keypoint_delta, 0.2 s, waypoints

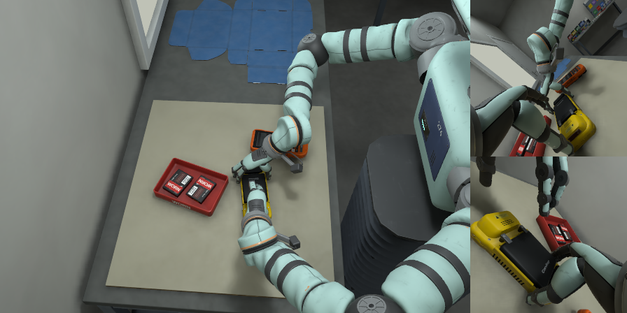R 24 957 610, 0 100 0, -100 0 -8, 68, tips 14 1 105, 17 81 106, 3 81 105. L 28 895 491, -3 92 39, 7 39 -92, 79, tips 13 7 104, 17 -87 105, 3 -83 106. Base. Camera 981, -2 81 58, 100 3 0

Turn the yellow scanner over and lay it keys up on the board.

R500499500486501498516501501t502539494i500474500m500486499 L500500500501501496500498504t500503499i501498499m500493499 B500500500
